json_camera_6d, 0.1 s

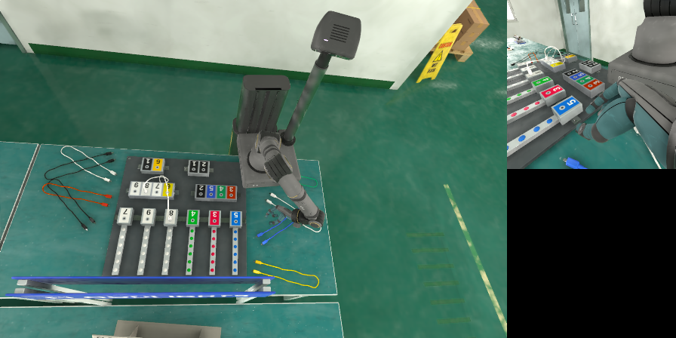R 72 228 1301, -74 57 35, -46 -82 35, 11, tips 12 23 104, 13 56 105, 5 37 62. Base. Camera 1366, 15 -46 -88
{"arm": {"position": [0.072, 0.228, 1.301], "rotation": [-0.484, -0.096, -0.870, -0.462, -0.816, 0.348], "gripper": 0.011, "thumb": [0.012, 0.023, 0.104], "index": [0.013, 0.056, 0.105], "middle": [0.005, 0.037, 0.062]}, "base": [0.000, 0.000, 0.000]}

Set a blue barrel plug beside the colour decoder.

{"arm": {"position": [0.065, 0.251, 1.325], "rotation": [-0.481, -0.092, -0.872, -0.470, -0.812, 0.345], "gripper": 0.011, "thumb": [0.012, 0.023, 0.104], "index": [0.012, 0.057, 0.105], "middle": [0.005, 0.037, 0.062]}, "base": [0.000, 0.000, 0.000]}
